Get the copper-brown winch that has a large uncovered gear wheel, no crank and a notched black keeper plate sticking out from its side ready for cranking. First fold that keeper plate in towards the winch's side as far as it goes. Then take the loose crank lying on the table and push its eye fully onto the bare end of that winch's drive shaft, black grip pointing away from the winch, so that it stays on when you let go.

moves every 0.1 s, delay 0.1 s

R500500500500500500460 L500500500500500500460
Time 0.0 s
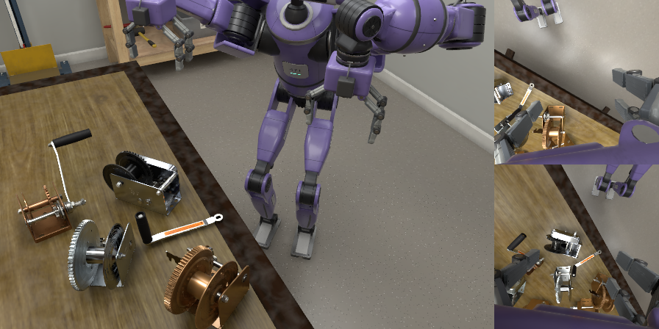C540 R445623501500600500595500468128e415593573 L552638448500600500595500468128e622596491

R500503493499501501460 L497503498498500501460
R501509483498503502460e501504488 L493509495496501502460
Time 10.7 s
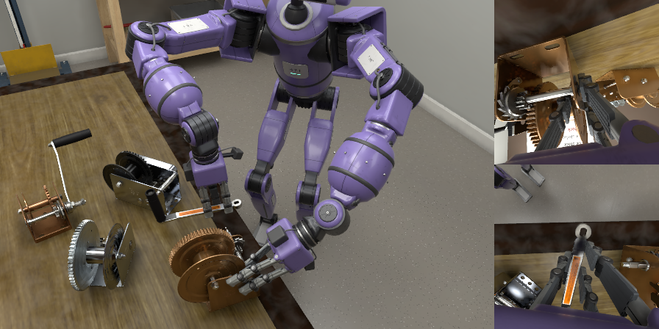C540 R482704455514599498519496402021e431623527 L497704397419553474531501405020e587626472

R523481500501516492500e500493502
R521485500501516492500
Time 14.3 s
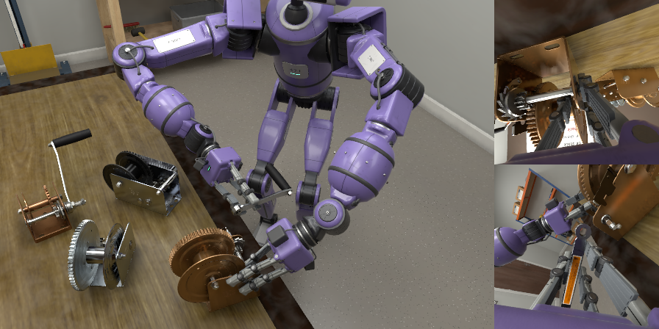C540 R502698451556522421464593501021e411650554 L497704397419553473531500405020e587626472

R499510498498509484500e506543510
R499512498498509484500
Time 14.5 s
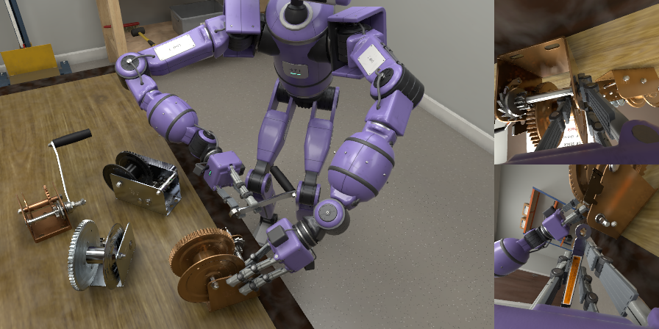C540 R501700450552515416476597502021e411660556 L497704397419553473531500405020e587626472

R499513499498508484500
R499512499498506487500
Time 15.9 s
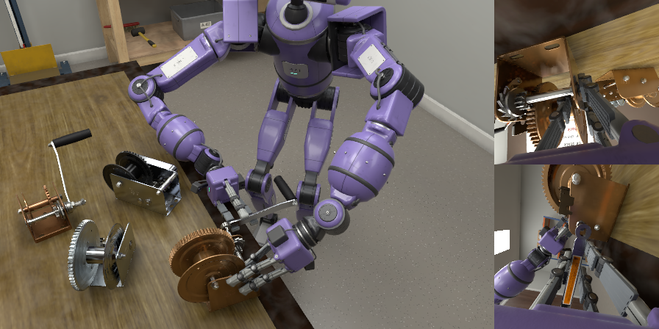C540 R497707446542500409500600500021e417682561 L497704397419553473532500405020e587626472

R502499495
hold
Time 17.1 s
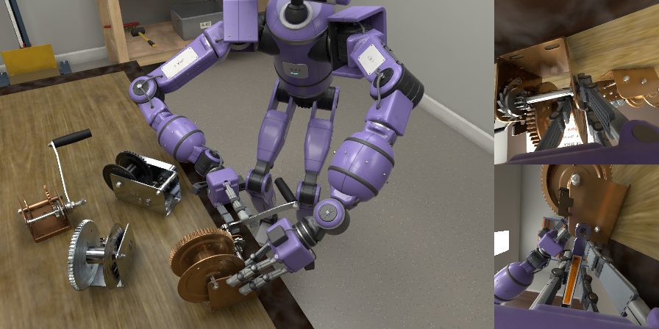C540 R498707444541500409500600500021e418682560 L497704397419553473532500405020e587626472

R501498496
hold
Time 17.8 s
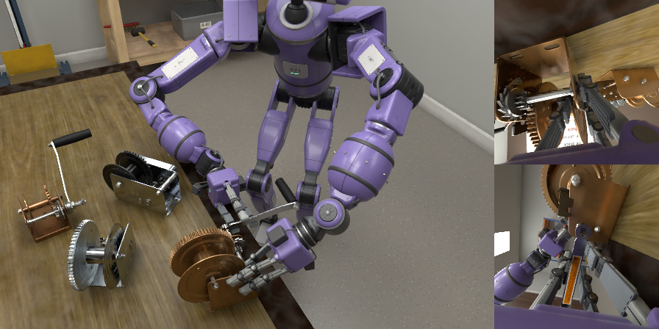C540 R498707444541500409500600500021e418682560 L497704397419553473532500405020e587626472

hold
R501499499
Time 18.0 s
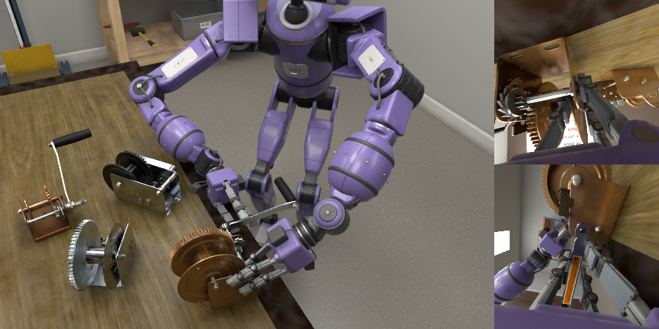C540 R497707445542500409500600500021e417682560 L497704397420553473532500405019e587626472

R501499498
R501499498
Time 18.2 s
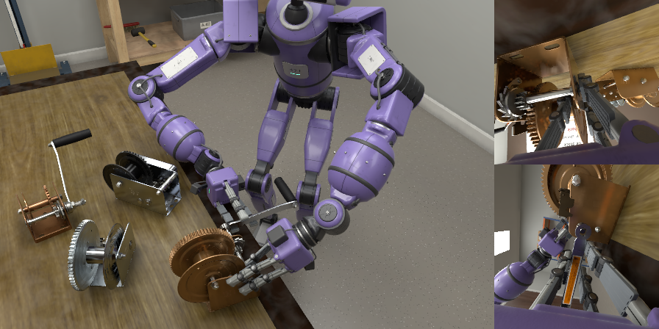C540 R497707444542500409500600500021e417682560 L497704397419553473532500405019e587626472

R501499498
hold
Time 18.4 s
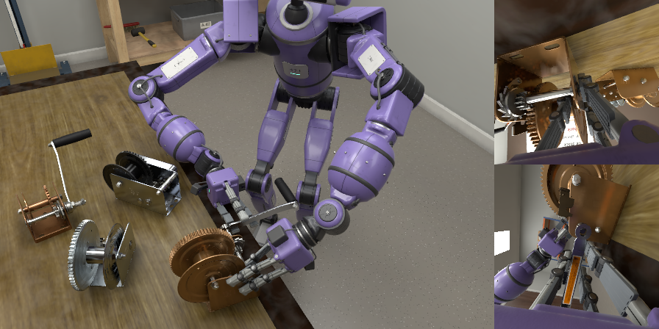C540 R498707444542500409500600500021e417682560 L497704397419553473532500405019e587626472

hold
R500499500
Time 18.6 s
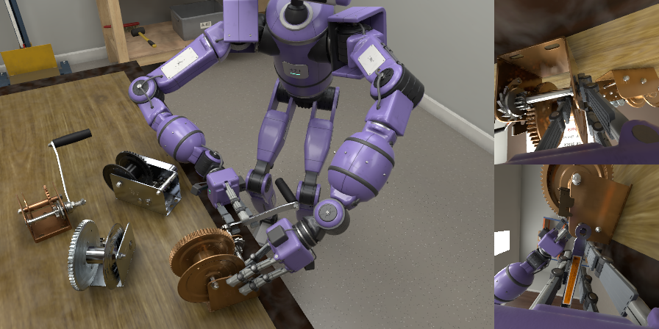C540 R498707444542500409500600500021e418682559 L497704397419553473532500405019e587626472

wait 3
R501500498
R501500496
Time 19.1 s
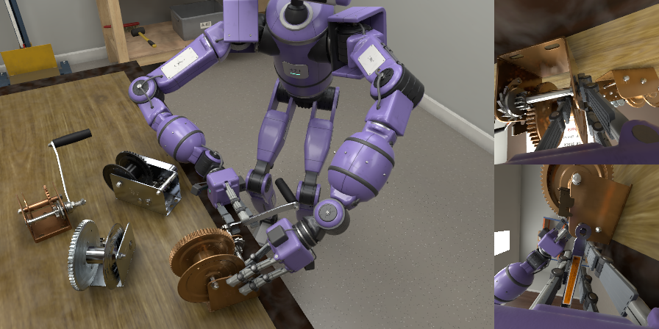C540 R498707444542500409500600500021e418682559 L497704397419553473532500405019e587626472

R502499496
R502499497
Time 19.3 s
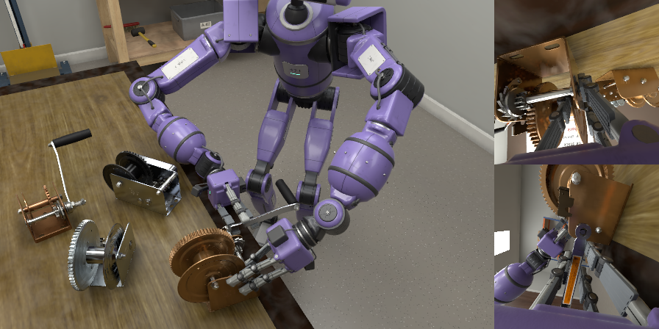C540 R498707443542500409500600500021e418682559 L497704397419553473532500405019e587626472

R502499497
R501499497
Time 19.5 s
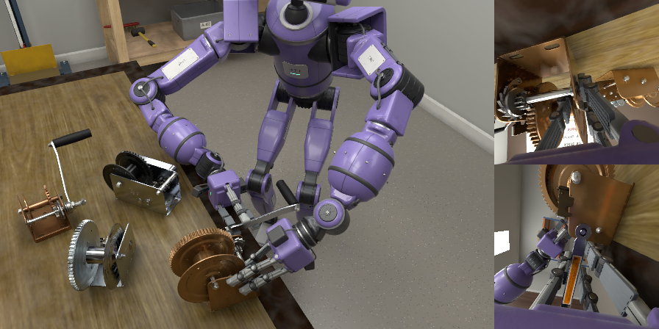C540 R498707442542500409500600500021e419682558 L497704397419553473532500405019e587626472

R501499498
hold
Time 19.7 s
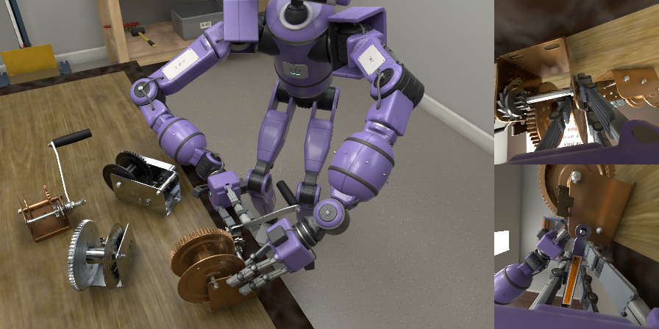C540 R499707441542500409500600500021e419682557 L497704397420553473532500405019e587626472

hold
hold
R501499497
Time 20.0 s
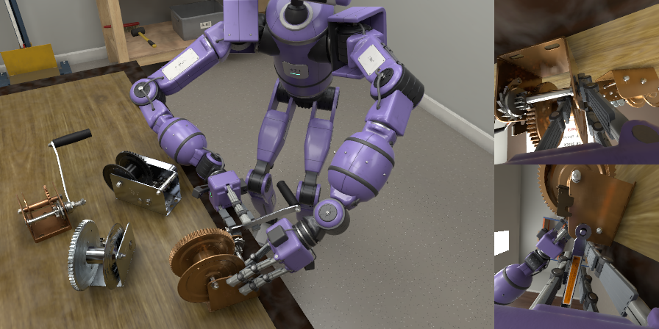C540 R499707441542500409500600500021e419683557 L497704397420553473532500405019e587626472

R503499493
R504499491 L500500502
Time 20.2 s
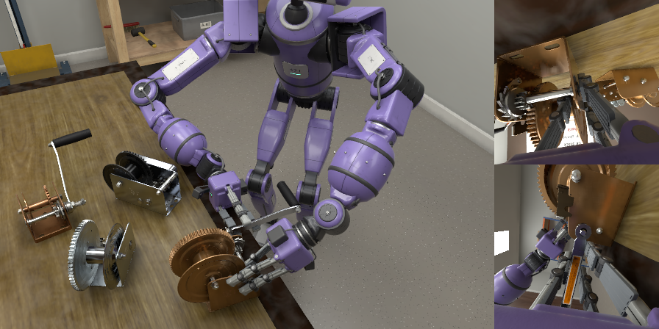C540 R499707440542500409500600500021e419683557 L497704397420553473532500405019e587626472

R503499492 L500500503
R503499490 L499500504
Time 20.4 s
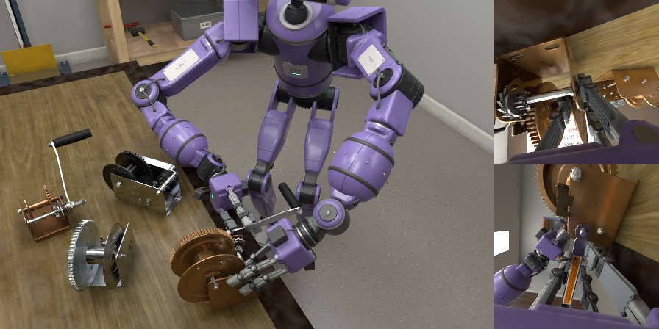C540 R500707439542500409500600500021e420683555 L497704396419553474531500405019e587626472

R504499488 L498500506
R503499487
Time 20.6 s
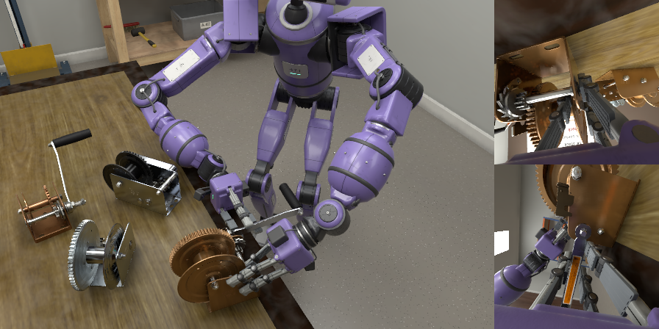C540 R500707438542500409500600500021e421683555 L497704396419553474531500405019e587627471

R503499487
L497500509
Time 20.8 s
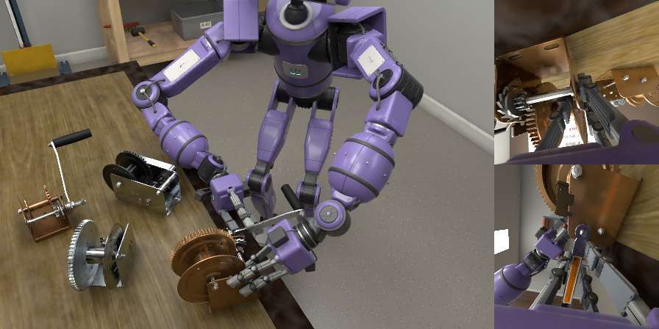C540 R501707438543500410499600500022e421683554 L497704396419553474530499405019e587627471

L497500509502499500500
R500499489
hold
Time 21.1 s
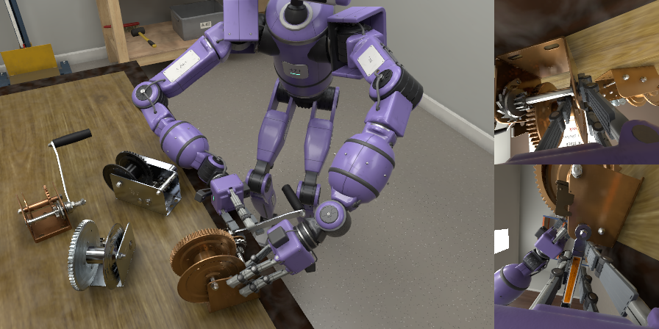C540 R501707437543500410499600500021e421684554 L497704396419553474530499405019e587627471

R500499490
R498499494 L498500508
R497499498 L498500507
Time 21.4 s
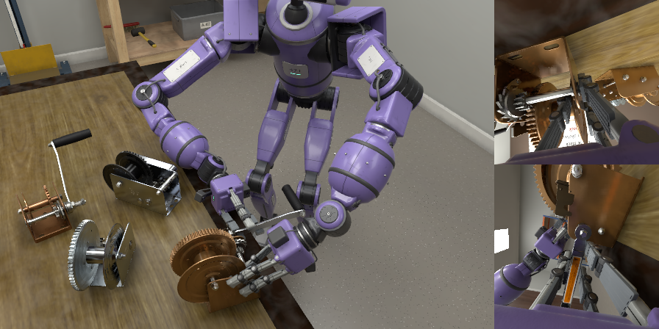C540 R501707437543500410499600500021e421684554 L497704396419553474530499405019e587627471

R496499501 L499500505
R495499503 L499500504
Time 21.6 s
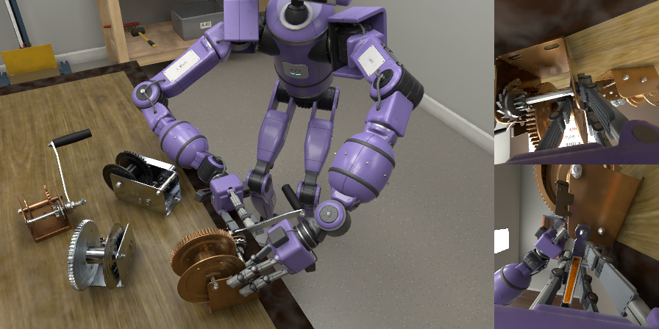C540 R501707438544500410499600500021e421684555 L497704396419553474530499405019e587627471

hold
L500500502
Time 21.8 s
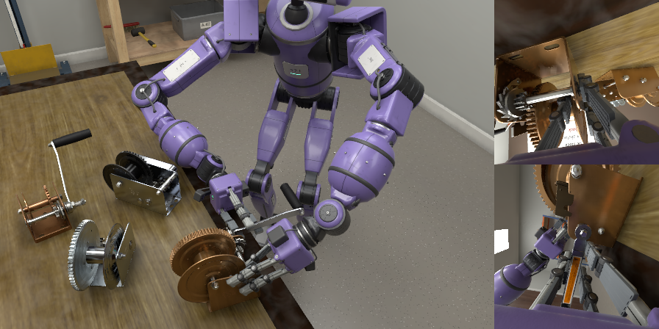C540 R501707438544501410500600501021e421683555 L497704396420553473531499405019e587626472

R497499501
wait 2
R498499502
R499499503
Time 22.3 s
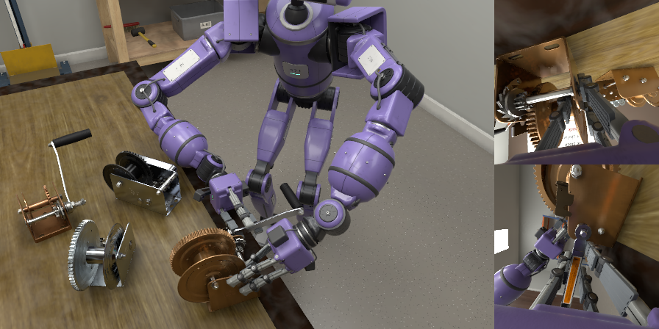C540 R501707438543501410500600501021e420683555 L497704396419553474531499405019e587626472

hold
hold
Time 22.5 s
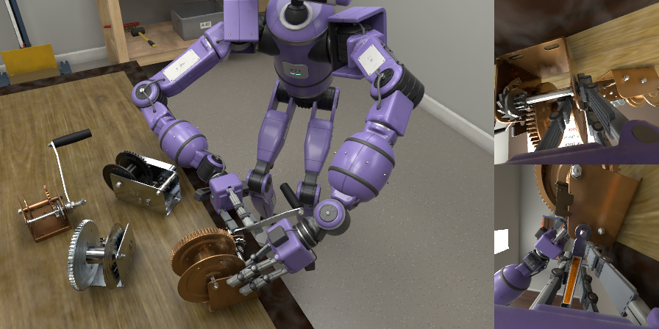C540 R501707438543501410500600501021e421683555 L497704396419553474531500405019e587626472

hold
R499500503499502500540
R499500503499502500540
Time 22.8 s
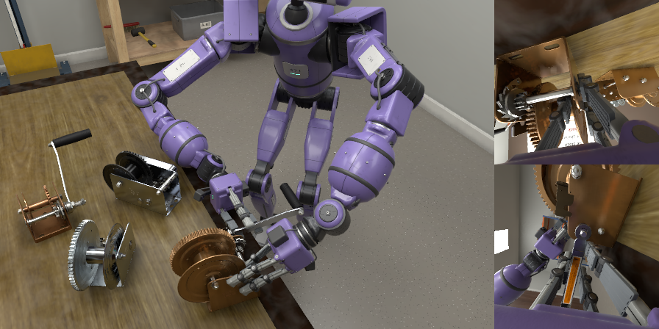C540 R501707438543501410499600501021e421683555 L497704396419553474531500405019e587626472

R499500503500501499540
R499500502500501499540
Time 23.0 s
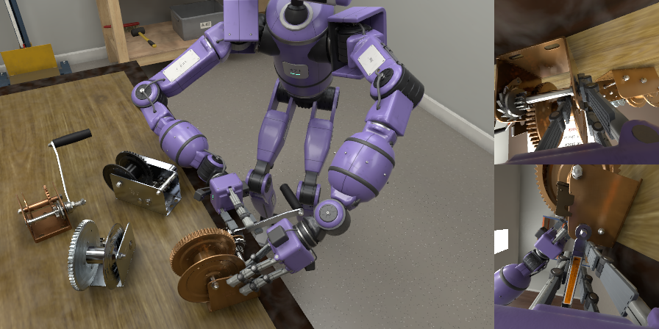C540 R500707438543500409499600500029e421683555 L497704396419553474531500405019e587626472

R500500501500501499540
R500501500500501500526
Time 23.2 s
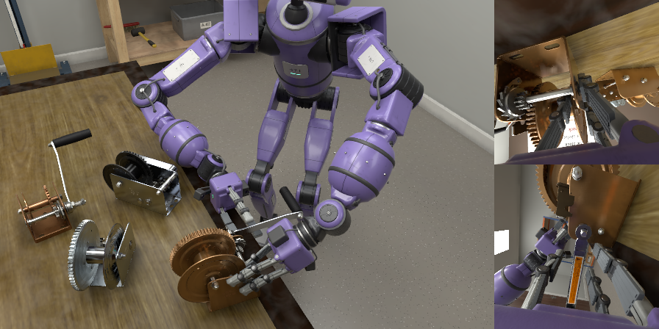C540 R500707439542500409500600500061e420683555 L497704396419553474531500405019e587626472

R500500500500500500500
Re500497498
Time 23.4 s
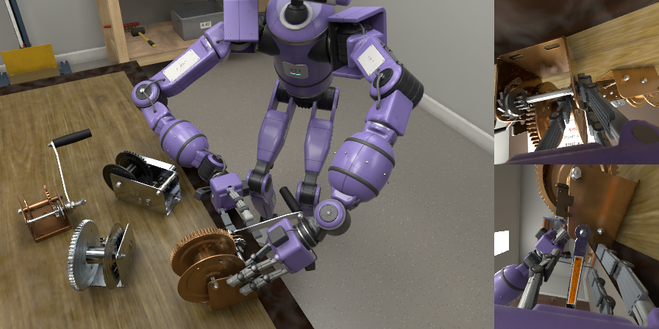C540 R500707439542500409500600500073e421684555 L497704396419553474531500405019e587626472

hold
hold
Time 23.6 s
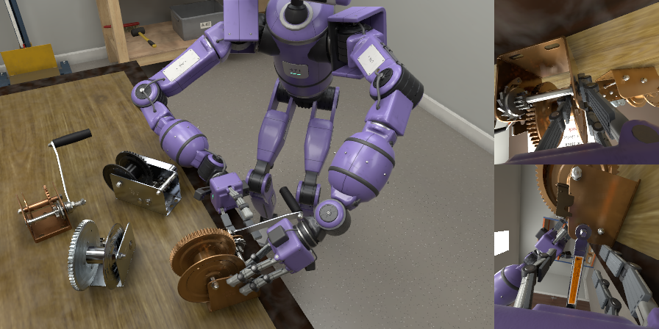C540 R500707439542500409500600500080e421683555 L497704396419553474531500405019e587626472

R498501506
R494501515
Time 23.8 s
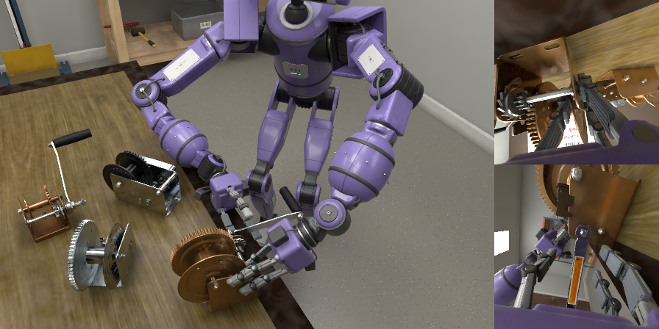C540 R500707439542500409500600500080e420683555 L497704396419553474531500405019e587626472

R491496523
R489489527
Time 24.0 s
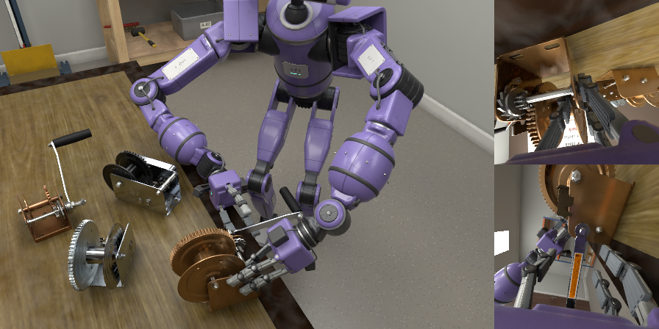C540 R499707443542500409500600500080e419682558 L497704396419553474531500405019e587626472

R491477523
R495462514e484468506
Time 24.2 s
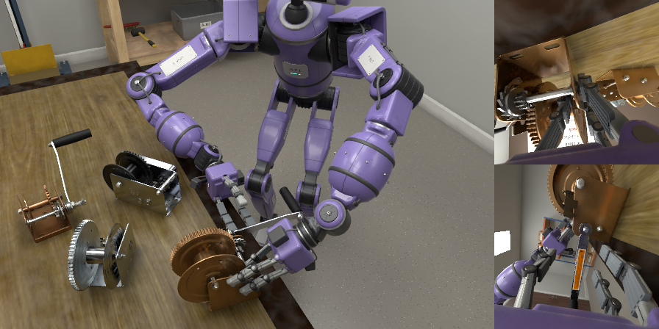C540 R496704449542501409500600501080e415680562 L497704396419553474531500405019e587626472

R497451506e486461498
R499449503e488460497
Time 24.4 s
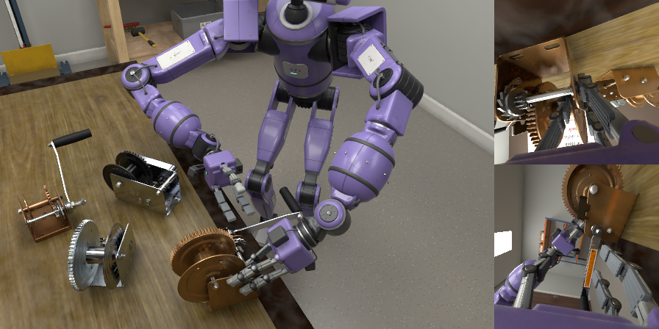C540 R495697451542500409500600500080e412673564 L497704396419553474531500405019e587627472

R499455503e491465499
R499465503
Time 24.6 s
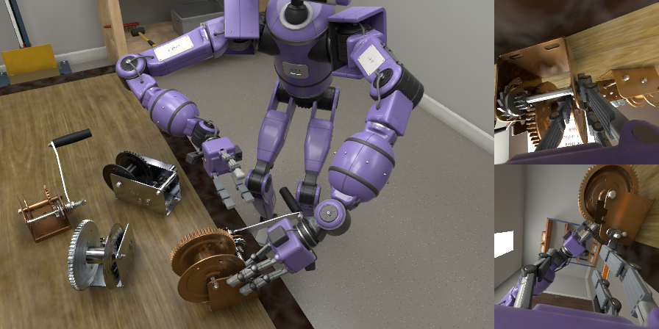C540 R495683452542500409500600500080e409664563 L497704396419553474531500405019e587627472

R499479502
R500491500
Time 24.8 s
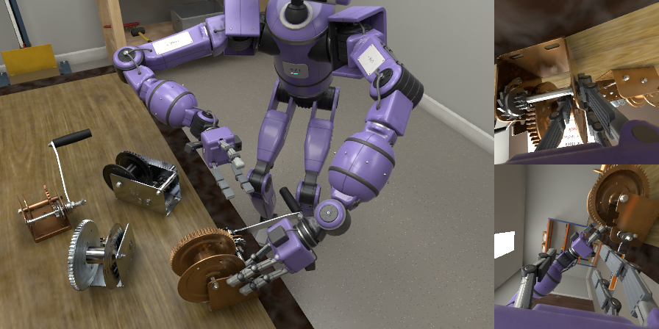C540 R495677453542500409500600500080e408658563 L497704396419553474531500405019e587627472

hold
hold
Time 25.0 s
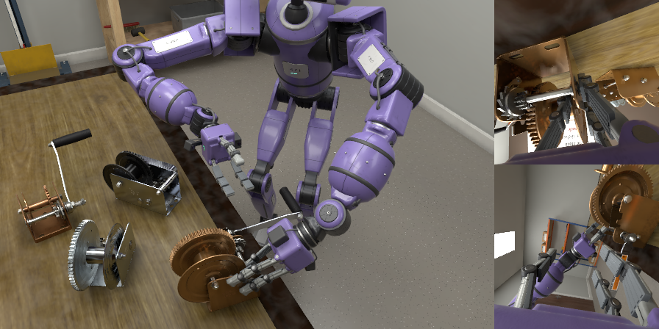C540 R495676453542500409500600500080e407656563 L497704396419553474531500405019e587627472

hold
L499501501501496500500
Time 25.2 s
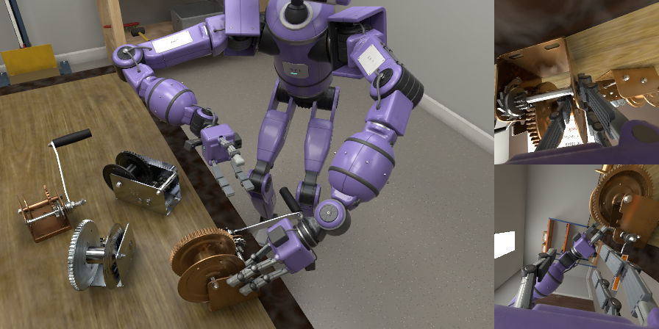C540 R495676453542500409500600500080e408656563 L497704396419553474531500405019e587626472

L499501500501492500500
L498501500501489500500
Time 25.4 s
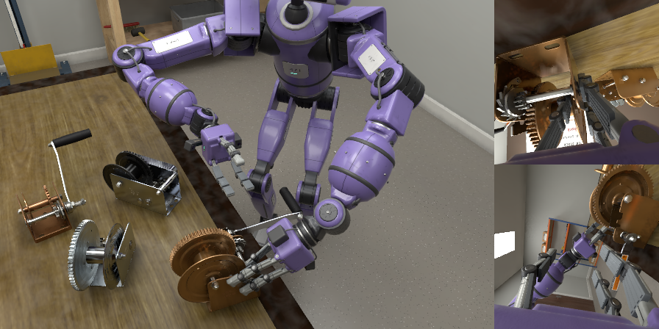C540 R495676453542500409500600500080e408657563 L497704396420553472533500406020e587626472

L497501498500486500500
L496501497500483500500
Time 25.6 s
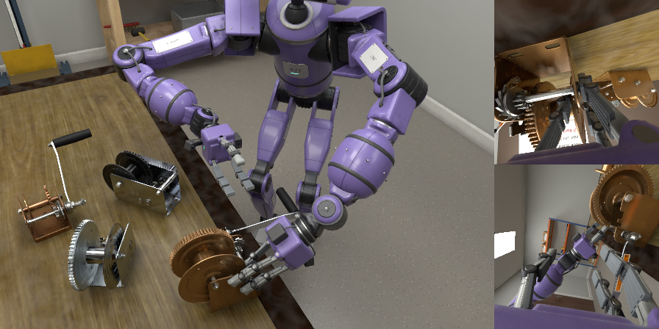C540 R495676453542500409500600500080e408657563 L497704397422553467539500408021e589625472

L496502495501481501500
L496502495501481501500
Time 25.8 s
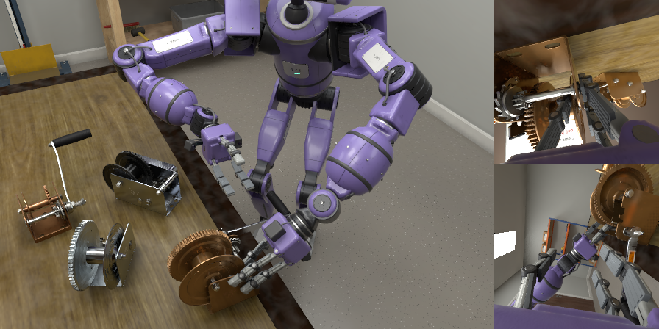C540 R495676453542500409500600500080e408657563 L497704397426553459548499412021e592626472

L497503494502481500500
L498503494502480500500
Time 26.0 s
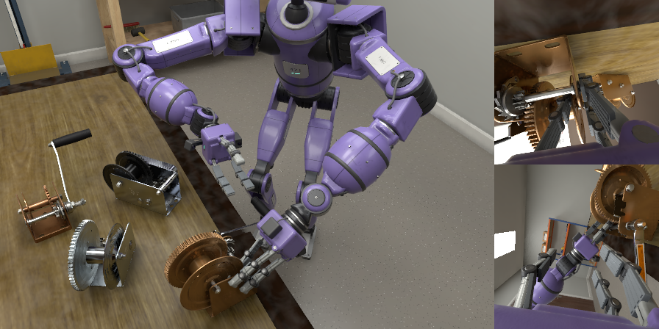C540 R495676453542500409500600500080e408657563 L496704397431553451557499418021e596630472

L499503493502480501500
L500503493501482501500
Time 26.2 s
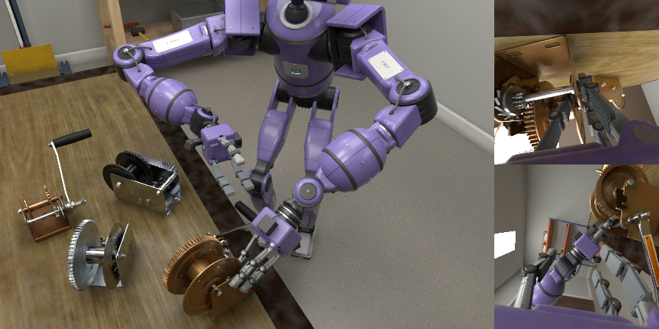C540 R495676453542500409500600500080e408657563 L496704396438553443567499426021e599635472

L500503493502482501500
L500503492502483501500
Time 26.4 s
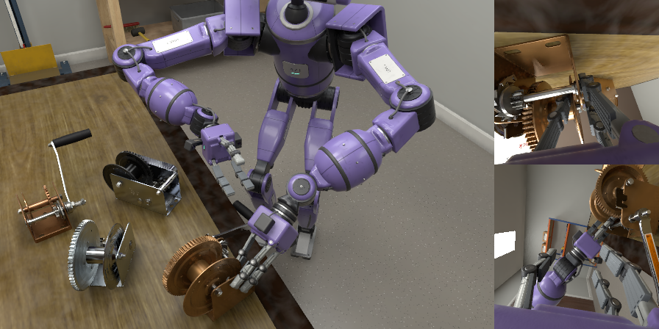C540 R495676453542500409500600500080e408657563 L495704396442553438573499432025e600639472

L500503492502485502500
L500503492502488502500
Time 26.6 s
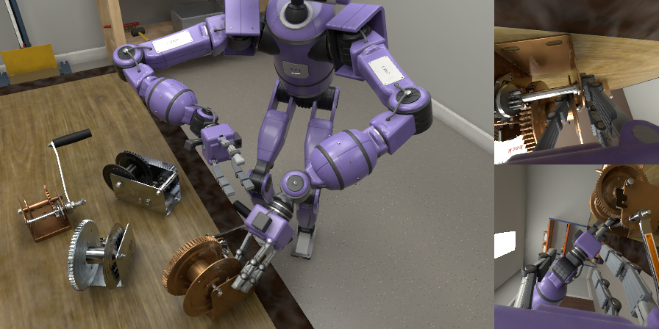C540 R495676453542500409500600500080e408657563 L495704396447553434577498437028e599641472

hold
hold
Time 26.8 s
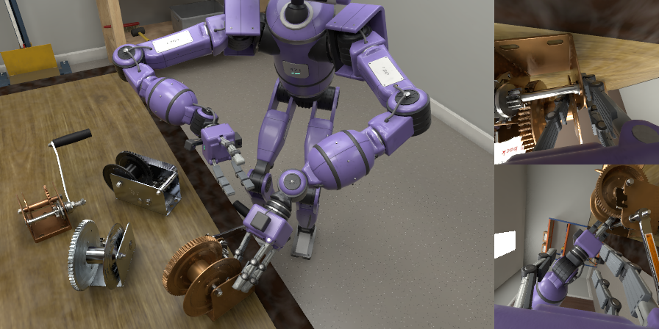C540 R495676453542500409500600500080e408657563 L495704396448553433579499439029e598642472

L501503493502492501530
hold
hold
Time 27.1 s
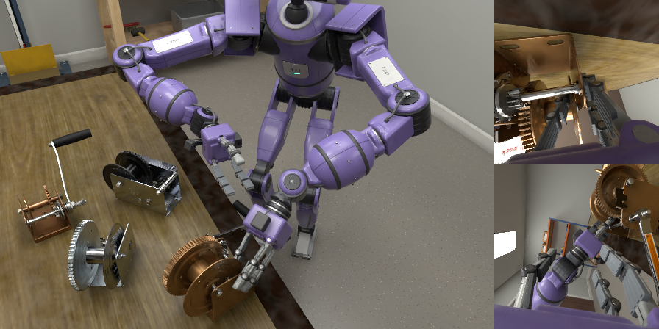C540 R495676453542500409500600500080e408657563 L495704396448553433579499439029e598642472

hold
L499500498
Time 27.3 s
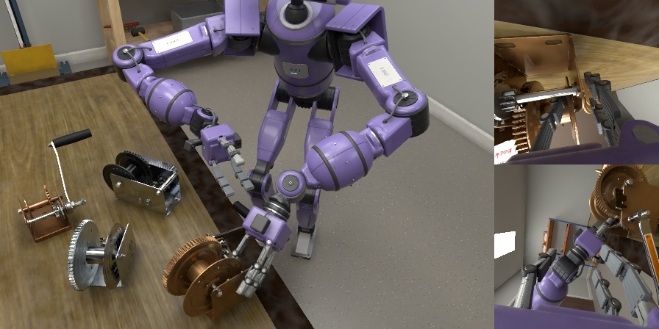C540 R495676453542500409500600500080e408657563 L495705394451553431582500442053e597643472

hold
L501498501500500500500
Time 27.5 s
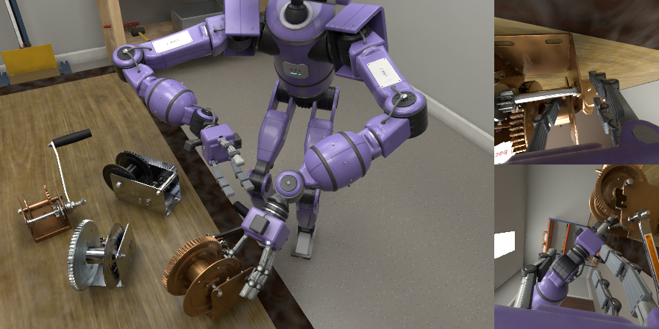C540 R495676453542500409500600500080e408657563 L495705394452553430583501444060e596643472

L506495505500502500500
L512489511500504500500
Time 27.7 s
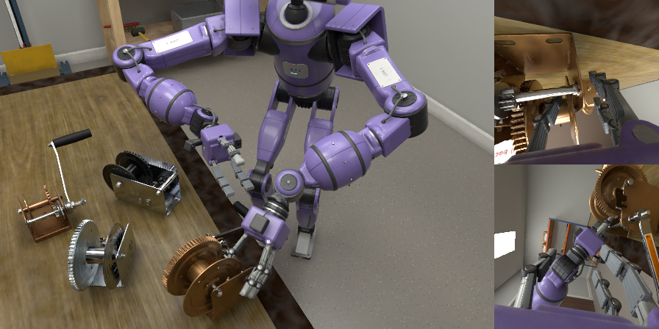C540 R495676453542500409500600500080e408657563 L496704395452553431582500443060e597643472

L517483516500506500500
L520480519500507500500
